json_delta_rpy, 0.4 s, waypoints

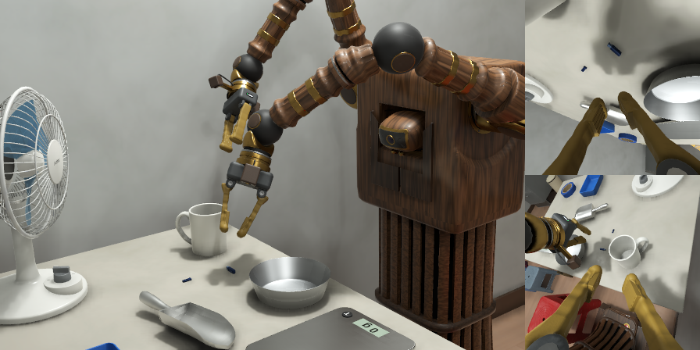R 463 -198 216, 56 49 -67, 9 -84 -54, 30. L 592 12 103, 51 17 -84, -75 57 -33, 18. Camera 1210 1069 567, -52 -80 -28, -83 56 -4

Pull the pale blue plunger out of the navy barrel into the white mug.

{"right": {"position": {"x": 0.3, "y": -0.4, "z": 0.2}, "rotation": {"roll": 12.6, "pitch": 14.9, "yaw": -15.9}}, "left": {"position": {"x": -2.5, "y": -7.6, "z": -19.9}, "rotation": {"roll": -10.7, "pitch": 23.0, "yaw": 21.6}}}
